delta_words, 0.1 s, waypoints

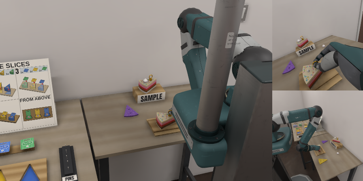R 169 705 1008, -74 55 38, 46 1 89, 0, tips 11 41 122, 18 51 124, 6 44 63. Base. Camera 785, 1 51 86, 100 -2 0

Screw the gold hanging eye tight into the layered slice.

R down 1 away 3 tipaway 0 open 1t506508498i501492497m500500500 B500500500
